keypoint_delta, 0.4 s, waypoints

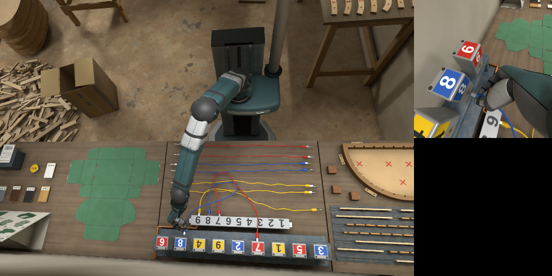R -278 1233 57, 38 73 -57, -87 48 3, 1, tips 15 36 124, 16 58 125, 7 45 62. Base. Camera 1388, -13 92 37, 99 14 0

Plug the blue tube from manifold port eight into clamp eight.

R501501500496502499503497499t505524490i505476489m500499501 B500500500
